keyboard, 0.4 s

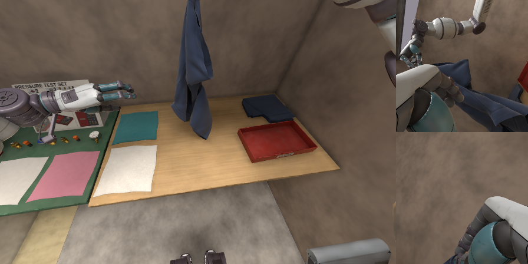R -14 9 548, -33 87 37, -58 -50 64, 0, tips 21 45 153, 26 62 154, 9 55 79. L -284 316 411, 47 59 65, -80 60 3, 90, tips 21 -3 153, 30 -113 155, 6 -113 154. Base. Camera 695, 0 77 64, 100 0 0

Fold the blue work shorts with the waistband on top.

R> d1 L> d18 f11 w9 i10 e10 j4
